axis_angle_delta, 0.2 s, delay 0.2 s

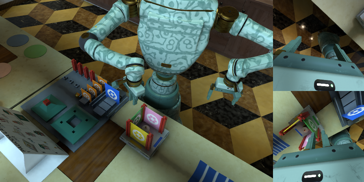R 471 -117 222, 0 1 -100, -69 -72 -1, 21. L 348 296 217, -1 -1 -100, 0 -100 1, 110. Base. Camera 1108 12 1009, -66 -12 -74, -23 97 5

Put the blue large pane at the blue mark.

right position: -3.4 -3.8 -0.3; rotation: 0.00 0.03 -1.00 16.7
left position: 0.0 0.0 0.0
